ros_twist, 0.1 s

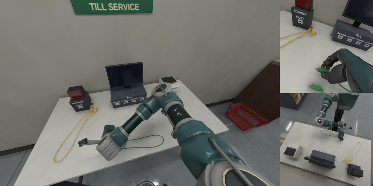R 430 66 67, 16 29 -94, 94 -34 6, 5, tips 14 37 125, 25 55 126, 7 58 125, -10 40 59, -21 41 54. Base. Camera 131 -34 647, 68 -28 -68, -38 -92 0

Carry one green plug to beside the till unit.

twist: {linear: {x: 0.004, y: -0.006, z: 0.003}, angular: {x: 0.02, y: 0.04, z: -0.04}}
gripper: {position: 0.000}
thumb: {thumb_x: 0.000, thumb_y: 0.000, thumb_z: 0.000}
index: {index_x: 0.000, index_y: 0.000, index_z: 0.000}
middle: {middle_x: 0.000, middle_y: 0.000, middle_z: 0.000}
ring: {ring_x: 0.000, ring_y: 0.000, ring_z: 0.000}
little: {little_x: 0.000, little_y: 0.000, little_z: 0.000}
cmd_vel: {linear: {x: 0.000, y: 0.000}, angular: {z: 0.00}}
